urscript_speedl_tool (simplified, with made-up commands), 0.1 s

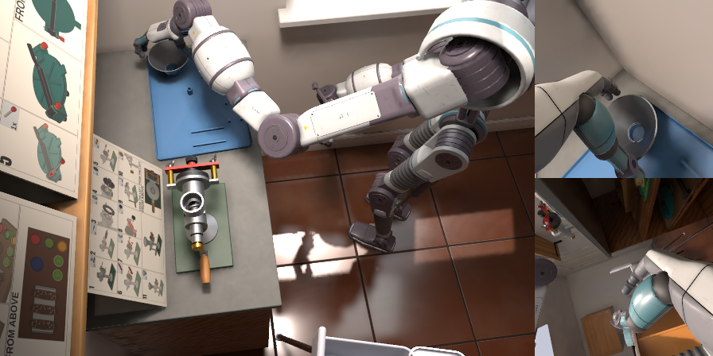R 236 1462 894, 32 -68 -66, -55 43 -71, 20, tips 21 30 153, 22 87 155, 8 54 93. L -314 1272 1075, 0 100 0, 99 0 -17, 119, tips 22 25 146, 29 -142 146, 5 -143 147. Base. Camera 2225, 0 90 44, 100 0 0

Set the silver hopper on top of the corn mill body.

right: speedl(in_tool([0.000, 0.000, 0.000, 0.00, 0.00, 0.00]), a=5)
right: rq_move(213)
right: set_thumb([0.000, 0.000, 0.000])
right: set_index([0.000, 0.000, 0.000])
right: set_middle([0.000, 0.000, 0.000])
left: speedl(in_tool([0.005, 0.005, 0.047, 0.00, 0.00, 0.00]), a=5)
left: rq_move(0)
left: set_thumb([0.002, -0.015, 0.014])
left: set_index([0.010, 0.002, -0.006])
left: set_middle([0.000, 0.000, 0.000])
set_base([0.000, 0.000, 0.00])
